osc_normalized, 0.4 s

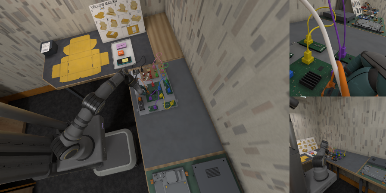R 521 285 40, 58 0 -82, 5 -100 3, 2, tips 14 27 104, 14 47 105, 6 37 53. Base. Camera 521 -132 903, -3 41 -91, 97 -21 -12

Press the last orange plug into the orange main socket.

[-0.004, 0.006, -0.023, -0.047, 0.002, 0.027, 1.00, 0.007, 0.023, -0.019, 0.010, -0.026, -0.029, 0.000, 0.000, 0.000, 0.000, 0.000, 0.000]
